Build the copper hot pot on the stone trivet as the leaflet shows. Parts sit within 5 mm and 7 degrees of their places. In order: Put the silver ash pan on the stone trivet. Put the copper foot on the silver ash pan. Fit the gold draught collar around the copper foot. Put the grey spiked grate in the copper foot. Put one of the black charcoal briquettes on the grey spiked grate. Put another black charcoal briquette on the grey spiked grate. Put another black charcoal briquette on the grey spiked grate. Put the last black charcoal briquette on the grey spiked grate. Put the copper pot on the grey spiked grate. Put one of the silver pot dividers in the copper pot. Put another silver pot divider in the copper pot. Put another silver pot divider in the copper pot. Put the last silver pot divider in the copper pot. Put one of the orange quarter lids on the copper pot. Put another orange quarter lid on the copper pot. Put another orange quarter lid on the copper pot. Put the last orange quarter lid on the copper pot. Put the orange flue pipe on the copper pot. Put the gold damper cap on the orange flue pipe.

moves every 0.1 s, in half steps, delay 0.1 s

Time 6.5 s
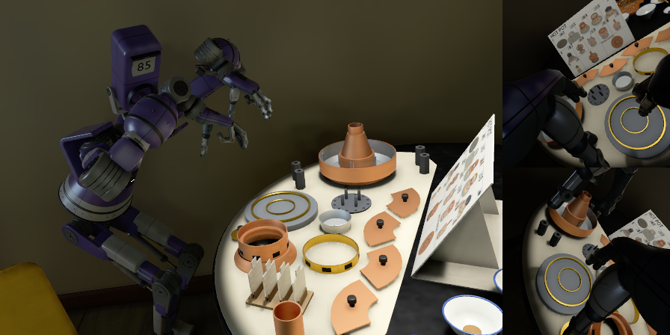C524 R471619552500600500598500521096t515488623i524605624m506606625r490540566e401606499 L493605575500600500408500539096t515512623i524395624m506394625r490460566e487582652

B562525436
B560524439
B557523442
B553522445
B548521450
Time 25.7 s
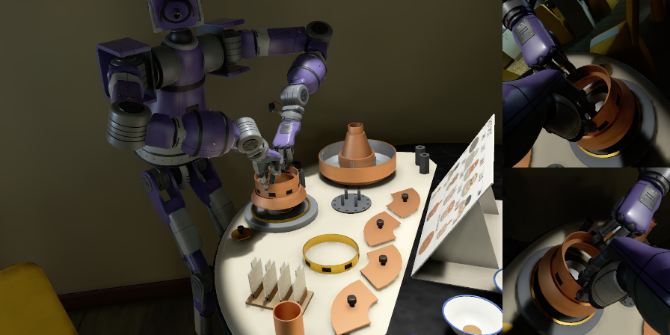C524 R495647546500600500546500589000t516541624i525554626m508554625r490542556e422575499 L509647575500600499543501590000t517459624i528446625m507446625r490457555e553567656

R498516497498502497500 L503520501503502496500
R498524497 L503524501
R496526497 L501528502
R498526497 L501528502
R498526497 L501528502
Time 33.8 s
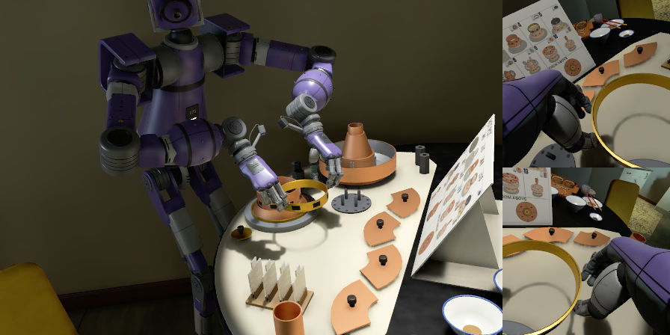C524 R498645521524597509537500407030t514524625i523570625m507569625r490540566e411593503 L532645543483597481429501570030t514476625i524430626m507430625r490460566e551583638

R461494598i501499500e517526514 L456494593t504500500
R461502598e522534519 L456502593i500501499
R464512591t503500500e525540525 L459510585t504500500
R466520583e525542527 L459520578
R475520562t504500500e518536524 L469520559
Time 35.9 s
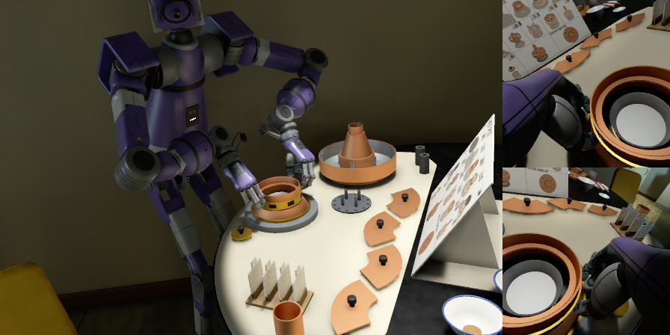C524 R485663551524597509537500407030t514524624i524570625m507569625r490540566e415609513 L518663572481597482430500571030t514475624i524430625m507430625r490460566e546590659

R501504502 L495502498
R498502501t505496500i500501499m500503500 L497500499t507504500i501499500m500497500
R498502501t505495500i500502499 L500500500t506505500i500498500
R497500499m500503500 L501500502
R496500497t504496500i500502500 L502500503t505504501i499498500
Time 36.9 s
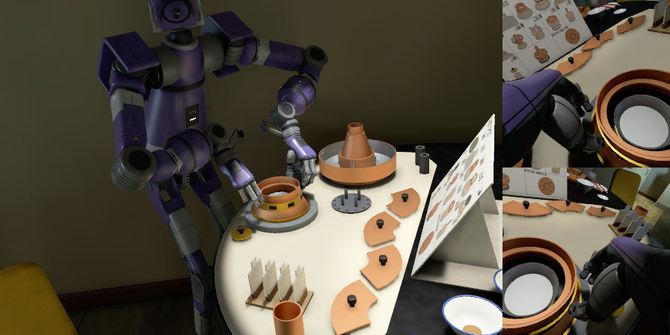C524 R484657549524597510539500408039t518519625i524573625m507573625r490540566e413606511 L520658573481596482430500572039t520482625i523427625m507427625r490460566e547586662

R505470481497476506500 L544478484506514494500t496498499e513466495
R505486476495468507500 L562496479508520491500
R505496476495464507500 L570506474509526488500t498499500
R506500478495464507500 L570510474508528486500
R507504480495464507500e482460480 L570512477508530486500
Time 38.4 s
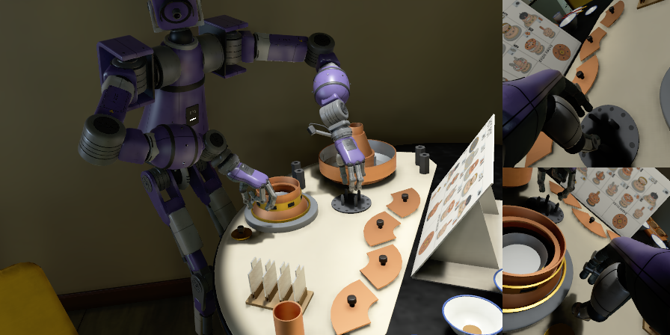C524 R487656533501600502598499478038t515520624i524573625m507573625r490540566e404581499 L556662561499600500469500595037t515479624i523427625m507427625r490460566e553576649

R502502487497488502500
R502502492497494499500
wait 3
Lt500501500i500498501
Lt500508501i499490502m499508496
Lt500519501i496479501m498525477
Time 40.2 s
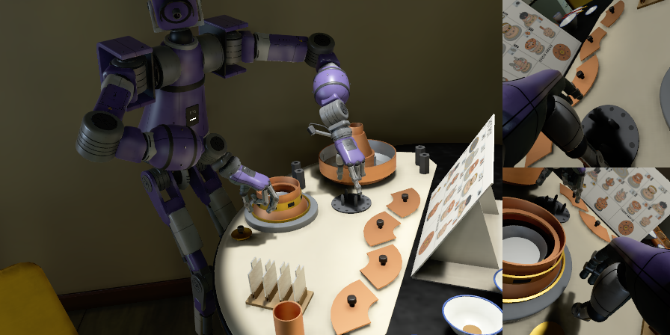C524 R488657531501600500599499484039t515519625i524575626m506571624r490540566e403580498 L556662561499600500468500595072t515512623i515394624m506456575r490460566e553576649

Rt500475497i494522496m501481456
Ri495512496m501492471
Rm501498490
Rm500500496
Rm500500498
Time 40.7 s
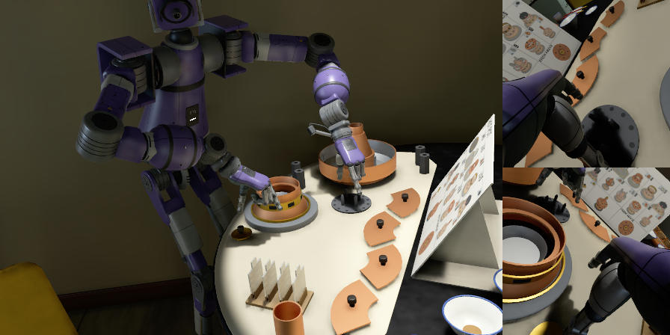C524 R488657531501600500599499484070t515488623i516603625m506543576r490540566e403580498 L556662561499600500468500595072t515512623i515394624m506456575r490460566e553576649

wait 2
Rt500504501i499496501 Lt500490502i500509502
Rt500509502i499490501 L503500501i500510502
R500500500501500502500t500512501i500488500 Lt500491501i500509501
Rt500513500 L504500503501500497500t500496501i500504501
R499500498t500510500 Lt501485501i501515501m500500498r500500498
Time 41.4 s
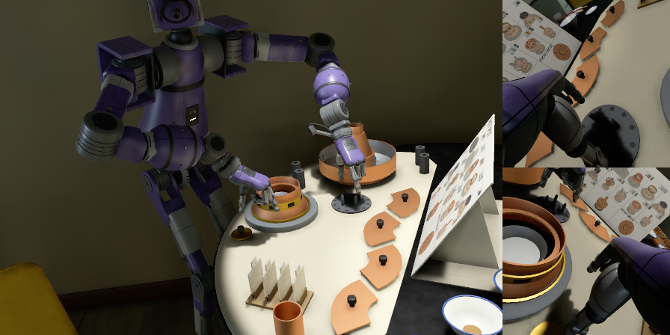C524 R488657531500600501599500484057t515496625i515592627m506543574r490540566e404579498 L557662561499600500469500595058t515503625i515404626m506456575r490460566e553576649

R499500498498500501500t500511500i500495499 Lt500499500i500502500m500500499r500501500
Rt500512500i500490500 Lt500488500i500512500m500500498r500500499
Rt500511500i500487500 Lt500506499i500492499m500500501r500500501
Rt500502500i500496500 Lt500505499i500494499
Rt501513498i501486498m500500498r500500498
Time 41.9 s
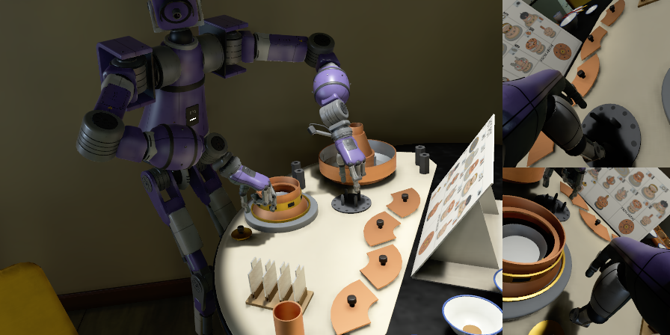C524 R487657531500600500599500484031t515515625i515578625m506543574r490540566e404579498 L557662561500600500469500595046t515495625i515411626m506456573r490460565e553576649

Rt500501500i500498500m500500499r500500501
Rt500502500m500500501r500500501
Ri499504501m500500501
L502508499
L502518499
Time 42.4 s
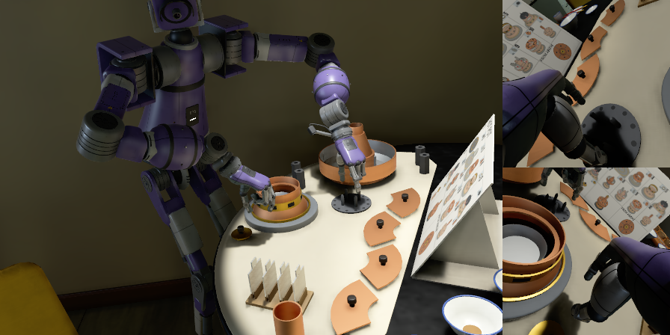C524 R488657531500600500599500484026t515518624i515576625m506543574r490540566e404579498 L557662561500600500469500595054t515500624i515406625m506456574r490460566e552576649

L500530500
L500536500498498501500
L500534500
L500522500500500500500t500497500i500504500
L500512500t500491500i500509500
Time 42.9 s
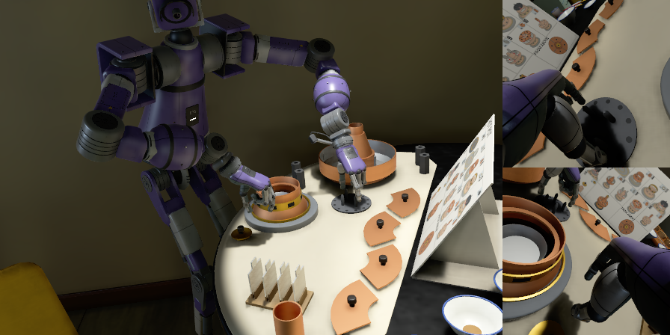C524 R488657531500600500599500484027t515518624i515576625m506543574r490540566e404579498 L557670561500600500468500595054t515500624i515406625m506456574r490460566e552581647

L500508500t500487500i500513500
Lt500492500i500506500
Li500505500m500500499
Lt501488500i501512500m500500497r500500497
Lt501481499i501520499
Lt501481499m500500497r500500497
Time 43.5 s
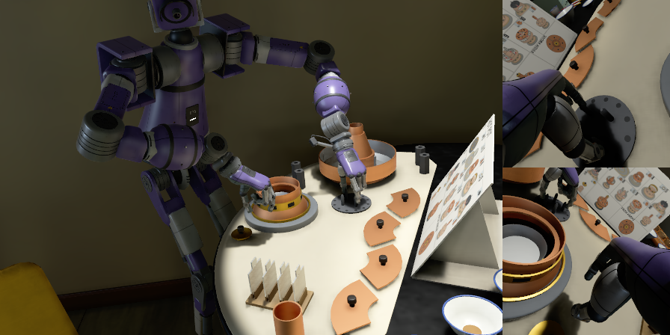C524 R487657531500600500599500484027t515518624i515576625m506543574r490540566e404579498 L557672561500600500468500595042t515492624i515415625m506456572r490460564e551582647

L498498501t501478498i502522498m500500497r500500497
L498486501m500500497r500500497
L493468499m500500497e506478506
L477442497m500500497r500500497e507466512
L460424498
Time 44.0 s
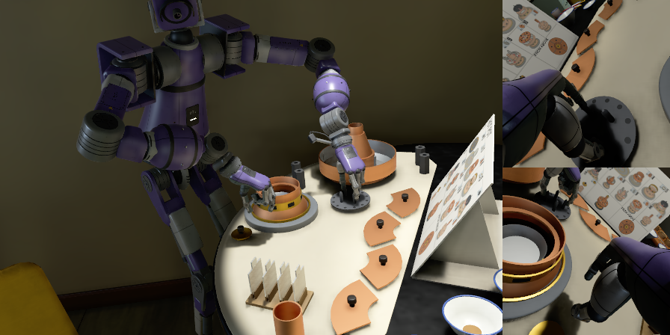C524 R488657531500600500599500484027t515518624i515576625m506543574r490540566e404579498 L555665561500600500468500595041t515492625i516415626m506456567r490460560e552578648

R498500501 L446418498m500500497r500499497
L438422500
L434424501
L428428499m500499498r500499499
L420450497e503490485
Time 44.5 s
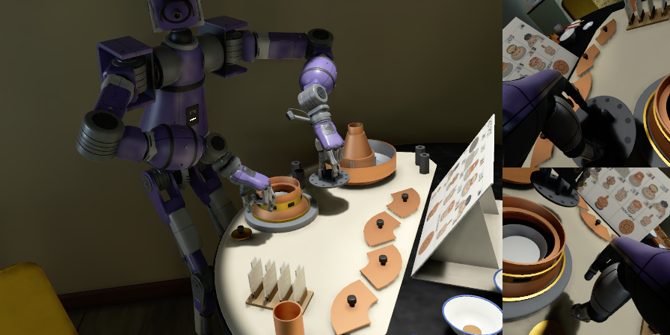C524 R487657531500600500599500484027t515518624i515576625m506543574r490540566e404579498 L538644561500600500468500595041t515492625i516415626m506456564r490458557e553572653

L411472497e504502470
L405488498r500499499e502514460
L401500499e500526447
L403510499e496534440
L412518499e492540440
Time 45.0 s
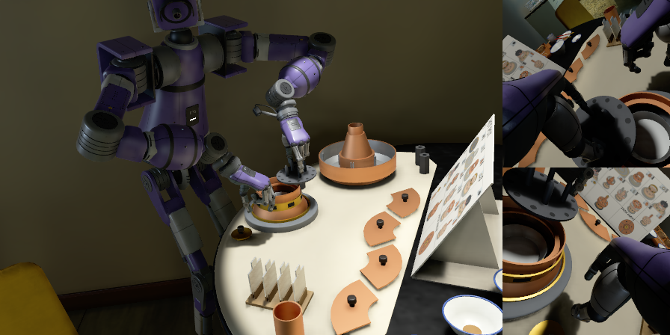C524 R487657531500600500599500484027t515518624i515576625m506543574r490540566e404579498 L512642561500600500468500595042t515492625i516415626m506455563r490457556e553577641

L439518498e491534455
L463516500e493522472
L482508501
L493500499t503478498i501521498
hold
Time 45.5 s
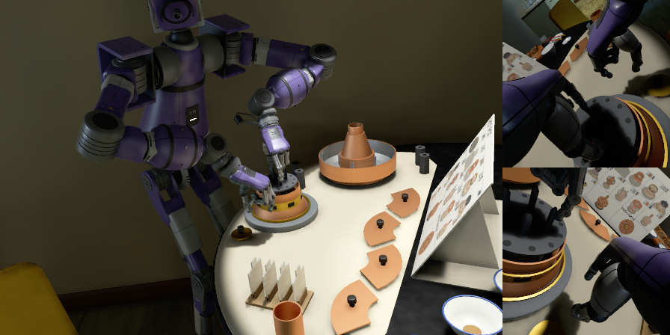C524 R487657531500600500599500484027t515518624i515576625m506543574r490540566e404579498 L502646561500600500468500595042t515492625i516415626m506455563r490457555e551582633

hold
L501504502500498500500
L501512502500494500500
L501520502
L500526500
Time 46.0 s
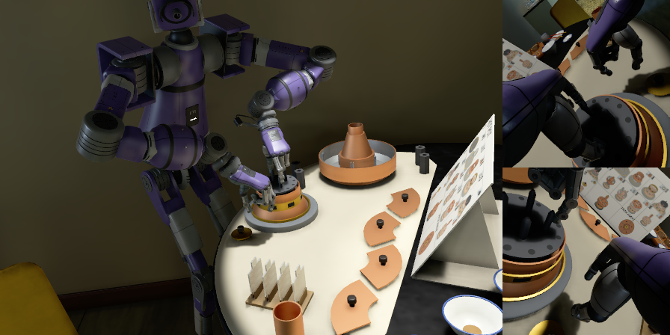C524 R487657531500600500599500484027t515518624i515576625m506543574r490540566e404579498 L503648561500600500465500594042t516492625i515415626m506455563r490457555e550585633

L500524500
L500518500499500498500t501484499i501516499
L498512501t500494500i500505500
L500504500t500501500i500499500
L500502500t500501500i500499500
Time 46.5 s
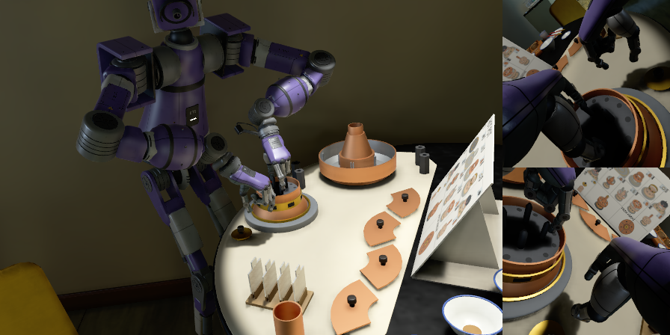C524 R487657531500600500599500484027t515518624i515576625m506543574r490540566e404579498 L502653561501600500465501594045t516494625i515413626m506455563r490457555e549588633

Lt500502500i500498500
Lt500502500i500498500
Lt500505500i500494500m500500502r500501502
Li500495500m500501506r500501505
L500498500t500503500r500502507
L500484500m500500506r500502506
L503466501m500500506r500501505e508476498
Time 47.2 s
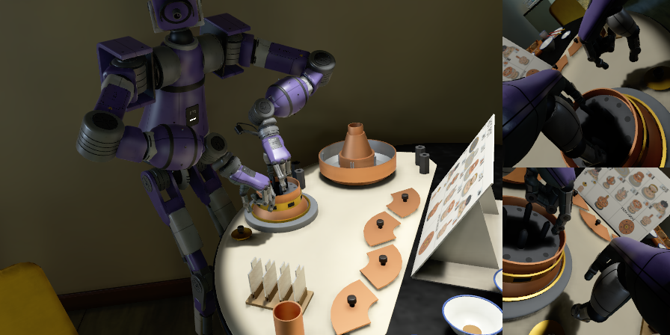C524 R487657531500600500599500484027t515518624i515576625m506543574r490540566e404579498 L502653561501600500465501594052t516499625i515408626m506456568r490458560e549588633

L511450503e512462505
L523446508500498500500t500498500i500502500m500500503r500500503
L553462516500492500500t500493500i500508500
L577484523501488502500t500489500i500511500
R500500500 L595498529501482502500t500489500i500511500
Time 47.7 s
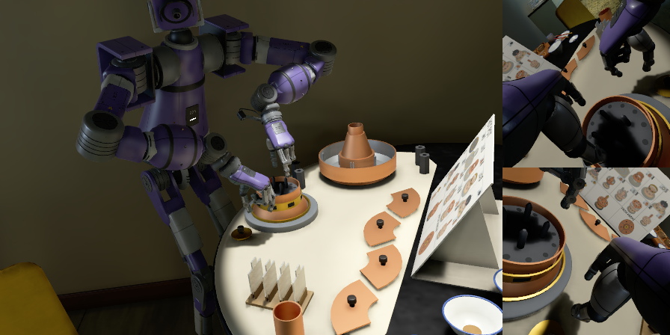C524 R487657531500600500599500484027t515518624i515576625m506543574r490540566e404579498 L511642563501600500462501592046t516495625i515412626m506456574r490460566e553578643

L601506533500480500500t500490500i500510500e498472577
L603508532500478500500t500497500i500504500
L600508531500476500500t500498500i500503500
L597508530502476499500t500498500
L600508531502476499500t500501500
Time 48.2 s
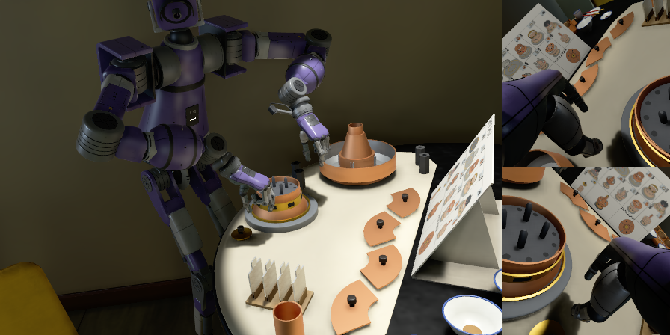C524 R487657531500600500599500484027t515518624i515576625m506543574r490540566e404579498 L538643572500600500444500583031t516485625i515423626m506456574r490460566e551572661

L600506531500474500500t500495499i500507499r500500499
L598508532500474500500t500498500i500501500r500500499e493486525
L600508531499474498500t500494499i500505499
L596508528499474498500t499500500i500497500r500500501
L597508530500474500500r500500501
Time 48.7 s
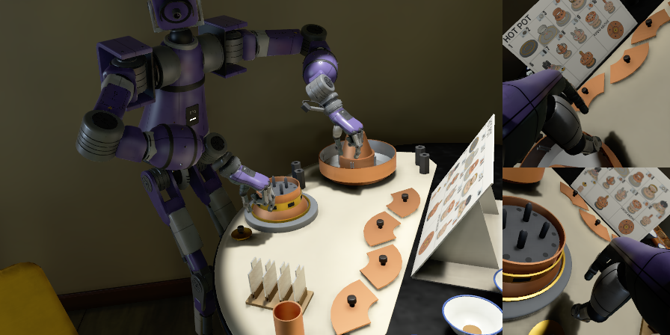C524 R487657531500600500599500484027t515518624i515576625m506543574r490540566e404579498 L566645581500600500426500567024t516481624i515427625m506456574r490460565e549570668

L601508533500474500500
L598508532500476500500
L600508531500474500500
L600508531501474497500e506498483
L600506531501476497500e510498474
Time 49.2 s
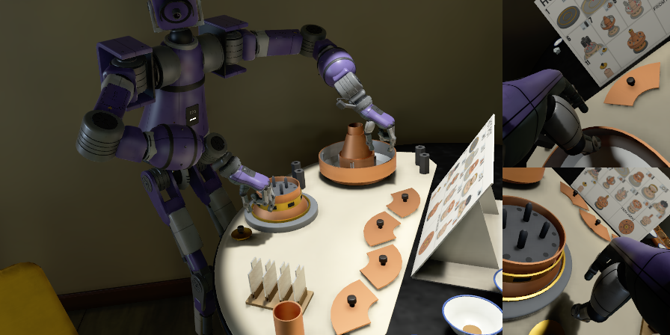C524 R487657531500600500599500484027t515518624i515576625m506543574r490540566e404579498 L593648589499600500411499546027t515482624i515424625m506456574r490460566e550570666

L599506529500478500500
L600512531500480500500
L595524529499482498500
L582534527501484497500
L558532518
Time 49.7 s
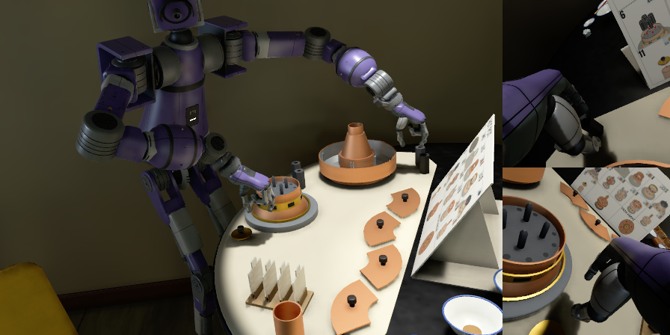C524 R487657531500600500599500484027t515518624i515576625m506543574r490540566e404579498 L618651597499600500405499530027t515482624i515424625m506456574r490460566e552572658

L538526511
L516516505
L504506503
L500502500500498500500
L500500500
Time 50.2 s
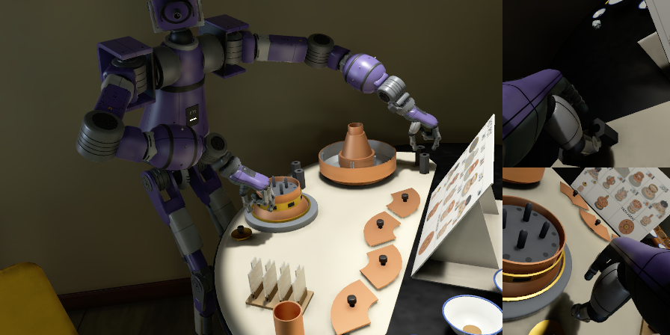C524 R487657531500600500599500484027t515518624i515576625m506543574r490540566e404579498 L627657600500600500404500527027t515482624i515424625m506456574r490460566e552576651

hold
L500502500
L499514498
L499526498
L499530498499500498500
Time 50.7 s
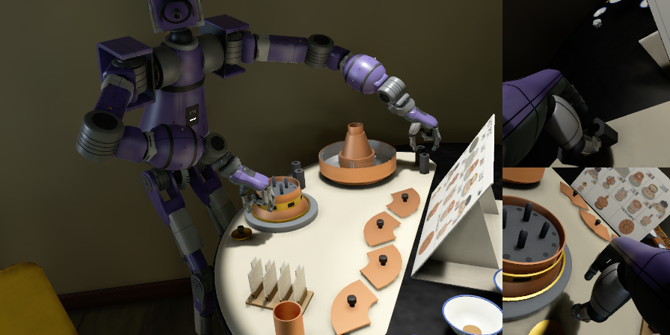C524 R487657531500600500599500484027t515518624i515576625m506543574r490540566e404579498 L627659600499600500403499526027t515482624i515424625m506456574r490460566e552578650

L500530500t500497500i499502500
L500520500t500492500i499508500
L500510500t500488500i500511500
Lt500489500i501512500
L500500500t500499500i500503500
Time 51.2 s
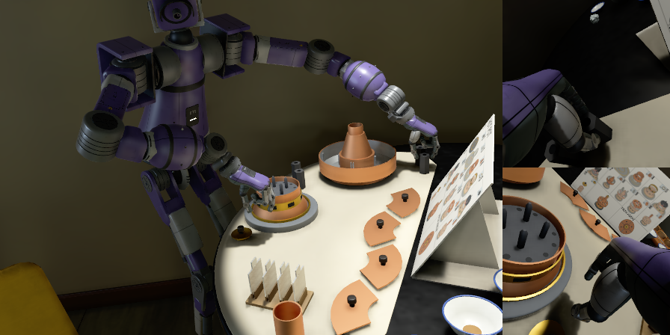C524 R487657531500600500599500484027t515518624i515576625m506543574r490540566e404579498 L627664600500600500403500526017t515475624i515430625m506456574r490460566e552581648

Lt501493498i501509498m500500498r500500498
L500498500t502485495i503515495m500500497r500500497
L497484499t502481494i503518494m500500497e503484505
L492466498t502479494i503520494m500500497r500500497
L473448492500502500500t502480494m500500497r500500497
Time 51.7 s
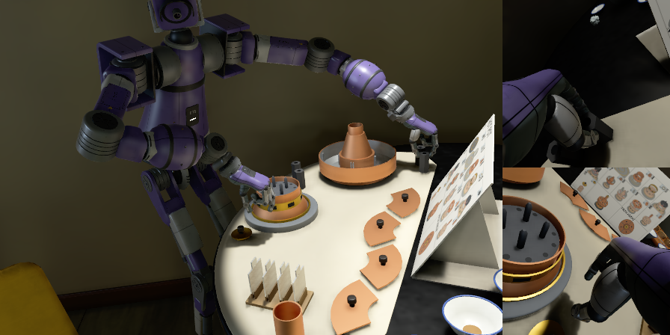C524 R487657531500600500599500484027t515518624i515576625m506543574r490540566e404579498 L627662599500600500403500526013t515473624i516434625m506456571r490460564e552579648

L452434484501504502500m500500497
L441426476500506500500m500500497r500500497
L430428473500510500500
L422434471501512502500m500500497r500499497
L419444470501514502500
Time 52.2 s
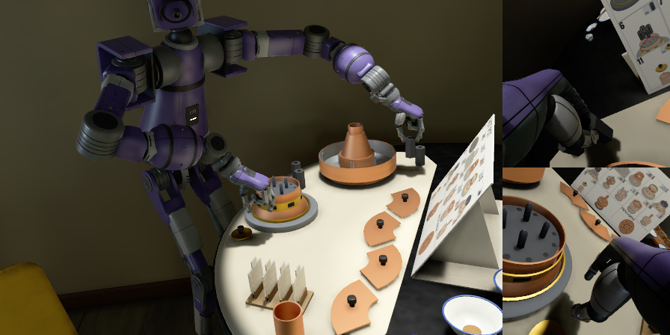C524 R487657531500600500599500484027t515518624i515576625m506543574r490540566e404579498 L609642593501600500405501532012t515472624i516434626m506456566r490459559e551568663

L411460465501516502500m500500497r500499498e492480527
L407478465499516503500e496488514
L403488463499518503500m500499498r500499498e498494508
L401490464500520500500
L401490464500520500500
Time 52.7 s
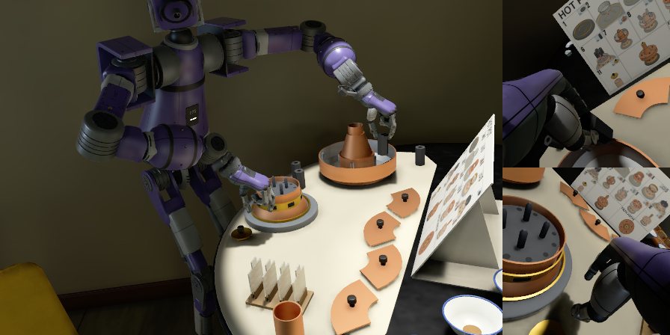C524 R487657531500600500599500484027t515518624i515576625m506543574r490540566e404579498 L584635584501600500412501548013t515472624i516434626m506455563r490458556e549566668

L401490464501518502500
L403492463501520502500
L404492464501520502500e508500477
L401490464499520503500e510498469
L403490463500520500500e512498461
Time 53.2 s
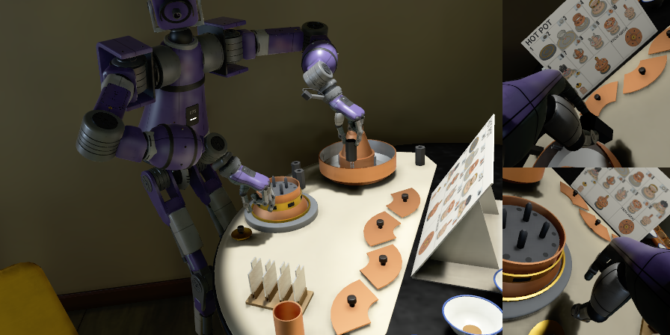C524 R487657531500600500599500484027t515518624i515576625m506543574r490540566e404579498 L557633574500600500422500563013t515472624i516434626m506455563r490458556e551566662

L404490464500518500500
L404488464501518502500
L402492465501518502500
L404492464500518500500
L404490464500516500500e505504419
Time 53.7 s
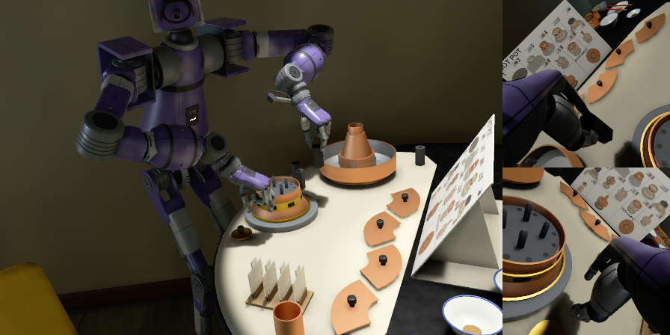C524 R487657531500600500599500484027t515518624i515576625m506543574r490540566e404579498 L532630565501600500433500574013t515472624i516434626m506455563r490458556e554568650

L404492464501516502500e498504411
L410504466501514502500t503480494r500499500e491516411
L415516467498512501500e486526414
L438522475498508501500e483524434
L463518487
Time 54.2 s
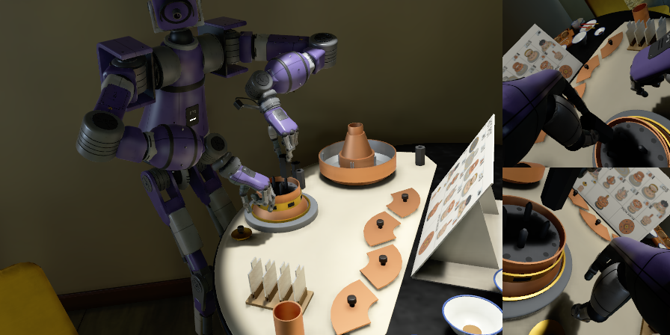C524 R487657531500600500599500484027t515518624i515576625m506543574r490540566e404579498 L508631556500600500444500583013t516472624i516434626m506455563r490457556e552572626

L483510494
hold
L500500500
hold
L500502500
L500512500501500497500
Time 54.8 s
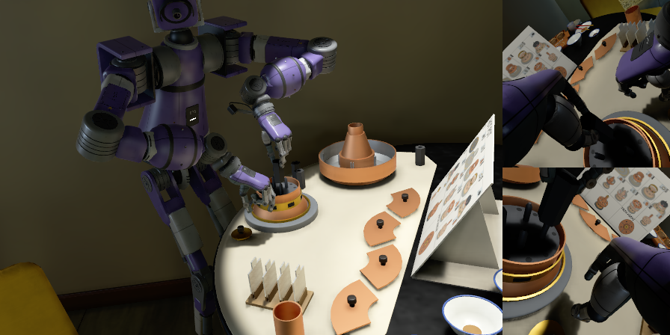C524 R487657531500600500599500484027t515518624i515576625m506543574r490540566e404579498 L504633554500600500444500583013t516472624i516434626m506455563r490457556e551575621

L501524502500498496500
L503536501498498497500
L502540499
L500534500
L500524500t502485496i501515495
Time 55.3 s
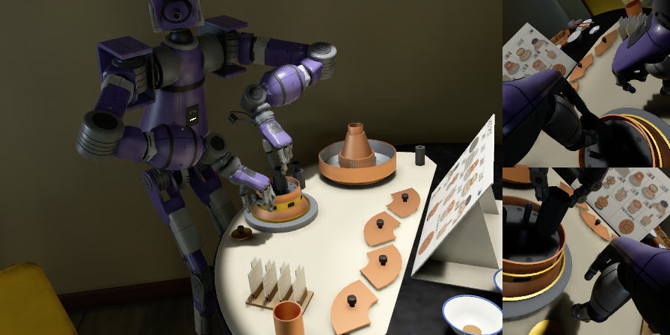C524 R487657531500600500599500484027t515518624i515576625m506543574r490540566e404579498 L505642554502600499443502582013t516472624i516434626m506455563r490457556e549581620

L500514500t500495499i500505499
L500506500t500501500i500499500
L500502500t500501500i501499500
Lt500502500i501498500
Lt500502500i501498500
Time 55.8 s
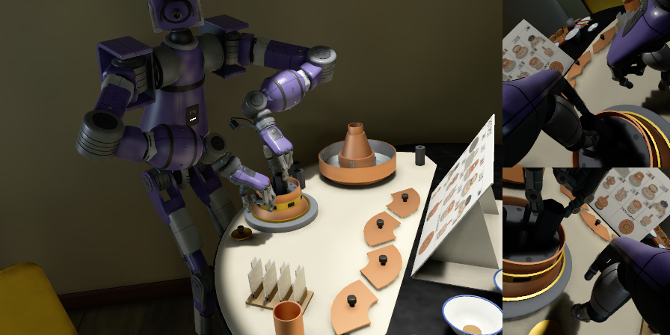C524 R487657531500600500599500484027t515518624i515576625m506543574r490540566e404579498 L505644554502600499443502582016t516474624i515432626m506455563r490457556e549582621

Lt500504500i500496500m500501502r500501502
Lm500501506r500501505
L500498500t499503500m500502507r500503507
L501484502m500501507r500502507e503484496
L504468503i499500500m500500506r500501505
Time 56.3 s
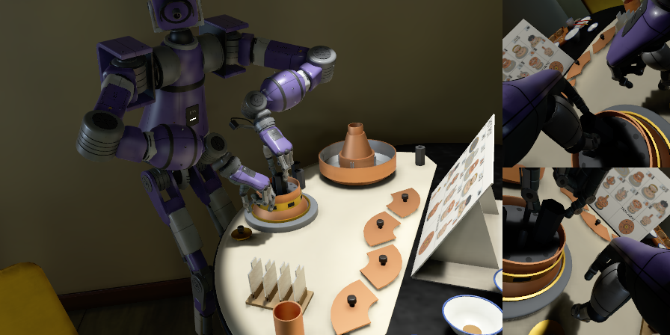C524 R487657531500600500599500484027t515518624i515576625m506543574r490540566e404579498 L505644554502600499443502582021t515478624i516428626m506457569r490459561e549580620

L513456507r500500503
R501498502 L528454514500498500500t500502500i500498500
R506490510500498500500 L551470526500494500500t500503500i500497500r500500501
R513476523e521486497 L576488537500490500500t500503500m500500501e517472582
R521458541500494500500 L586500543501486502500e511476593
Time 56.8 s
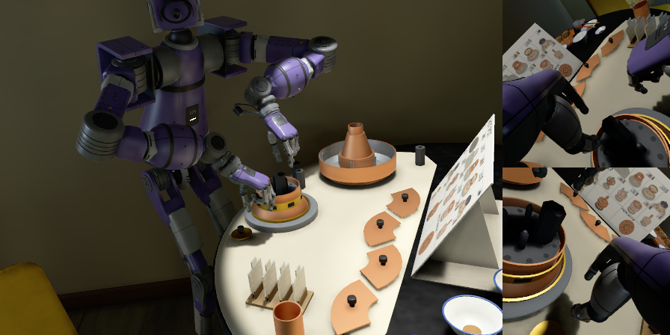C524 R488656532500600500599500484027t515518624i515576625m506543574r490540566e404579498 L511634558502600499442502581024t515480624i515426626m506457574r490460566e552574628

R528446558500490500500 L593504546501484502500e504482597
R535448570501486502500 L593508546500482500500e498486591
R539454577501482502500 L592506545500482500500e492484580
R542470587500480500500 L594506546500482500500
R544488590500478500500 L593506546500482500500
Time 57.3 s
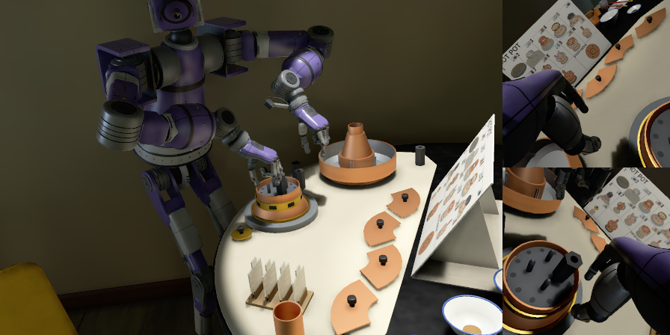C524 R497642550499600500600501497027t515518624i515576625m506543574r490540566e424574499 L539635571501600500429501570026t515482624i515424626m506457574r490460566e552568657

R544500595500476500500 L591508547500480500500
R543510604503474501500i502499500e593514539 L594506548500478500500
R545514592500478500500e586512543 L593506546500480500500
R544522586500478500500e578520548 L591506543500480500500
R543536584502478499500e569530553 L590506546502480499500
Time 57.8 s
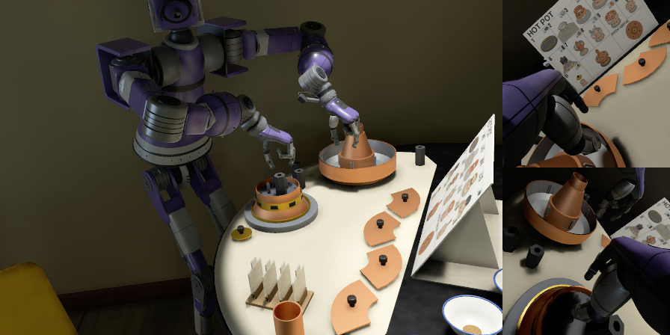C524 R509644575499600500598501518026t515518624i515576625m506543574r490540566e448578510 L564637584501600500417501556026t515482624i515424626m506457574r490460566e548566671

R543542584502480499500e563534559 L593506546502478499500
R538542580499484498500e557534560 L593508546500478500500
R535540574499486498500e549532559 L593508546499480498500
R526530554502492499500e533524546 L589514544499482498500
R518520536502496499500 L591520543500482500500
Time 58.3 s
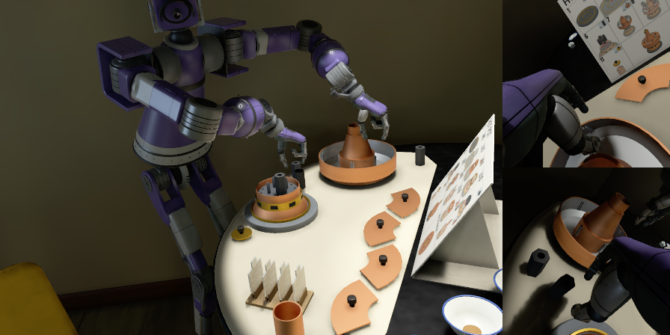C524 R519654595499600499594501533026t515518624i515576625m506543574r490540566e461585523 L587639596501600501408500540026t515482624i515424626m506457574r490460566e546566675

R509510516 L586526543500482500500
L586530543500482500500
L588530542500484500500
L586532543499486498500e514508467
L581538542499486498500
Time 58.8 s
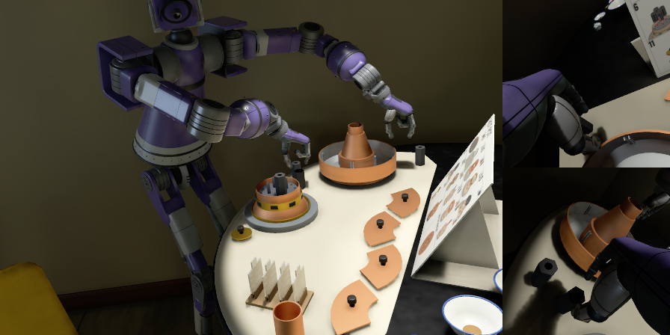C524 R522656600500600500594500535026t515518624i515576625m506543574r490540566e463588528 L612646608499600500403499524026t515482624i515424626m506457574r490460566e548568671

L572538535501488497500
L554532527
L535522517
L516512507500498500500
hold
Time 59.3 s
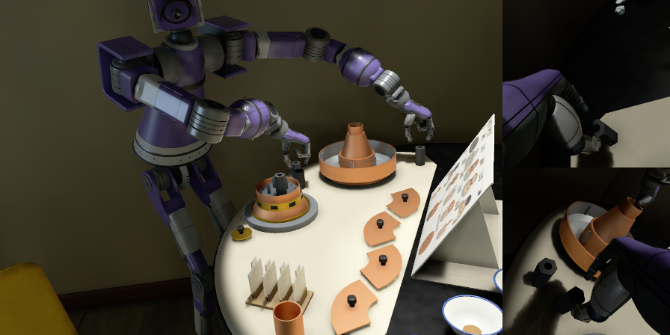C524 R522656600500600500594500534026t515518624i515576625m506543574r490540566e463588527 L629656617500600500401500516026t515482624i515424626m506457574r490460566e551573660

L500500500
hold
R500502500500498500500
R500514500
R501526497
